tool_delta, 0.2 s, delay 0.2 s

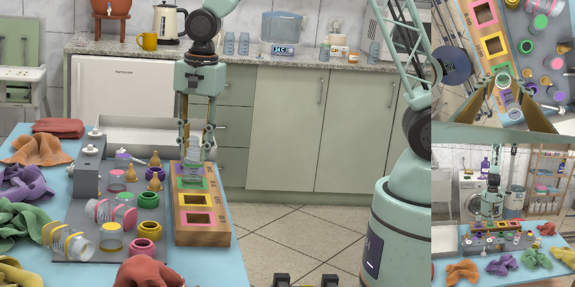R -14 540 1596, 0 100 0, -94 0 34, 44. Base. Camera 683, 2 31 95, 100 -8 0

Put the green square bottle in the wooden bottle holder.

R500500511500500500494 B500500500
